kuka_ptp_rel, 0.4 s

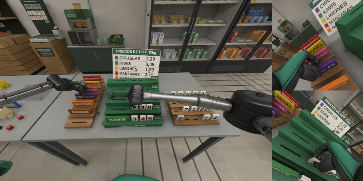R joints 79 19 -91 105 -145 81 -96, 470 64 117, 5 2 -100, 99 10 6, 13, tips 15 33 125, 24 60 126, 6 61 126, -10 42 56, -22 42 51. L joints 59 77 -69 99 53 -45 44, 538 410 101, 7 1 -100, -99 -14 -7, 9, tips 15 -34 125, 24 -58 126, 6 -58 126, -10 -40 66, -21 -39 60. Torso joints 301. Base. Head 6 38. Camera 116 9 544, 74 8 -67, 11 -99 -1

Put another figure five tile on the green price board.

R: PTP_REL {A1 3.28, A2 8.50, A3 3.06, A4 5.44, A5 4.94, A6 -0.48, A7 -4.42}
R: GRIP(22.0)
R: SET_thumb({thumb_x 0.0, thumb_y -3.6, thumb_z 0.0})
R: SET_index({index_x 0.0, index_y 4.4, index_z 0.0})
R: SET_middle({middle_x -0.1, middle_y 3.4, middle_z 0.0})
R: SET_ring({ring_x 0.5, ring_y -1.8, ring_z 5.6})
R: SET_little({little_x 0.5, little_y -2.3, little_z 6.8})
L: PTP_REL {A1 0.03, A2 -0.02, A3 0.01, A4 0.12, A5 -0.12, A6 -0.13, A7 0.12}
L: GRIP(0.0)
L: SET_thumb({thumb_x 1.8, thumb_y -17.1, thumb_z -5.9})
L: SET_index({index_x -1.8, index_y 5.1, index_z -2.6})
L: SET_middle({middle_x -0.9, middle_y 6.9, middle_z -2.8})
L: SET_ring({ring_x 0.1, ring_y -0.1, ring_z -2.9})
L: SET_little({little_x 0.2, little_y 0.1, little_z -3.2})
